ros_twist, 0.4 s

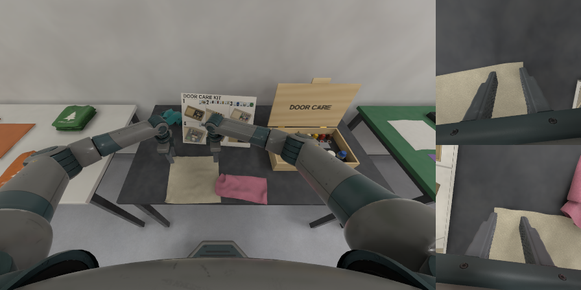R 616 13 41, 1 0 -100, -100 -3 -1, 40. L 610 257 38, 1 -1 -100, 100 3 1, 40. Base. Head 0 52. Camera 133 2 771, 61 0 -79, 0 -100 0

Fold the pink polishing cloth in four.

right_twist: {linear: {x: 0.005, y: 0.002, z: -0.005}, angular: {x: 0.00, y: 0.00, z: 0.00}}
right_gripper: {position: 0.040}
left_twist: {linear: {x: 0.002, y: 0.000, z: -0.003}, angular: {x: 0.00, y: 0.00, z: 0.00}}
left_gripper: {position: 0.040}
cmd_vel: {linear: {x: 0.000, y: 0.000}, angular: {z: 0.000}}
head: {pan: 0.00, tilt: 0.00}
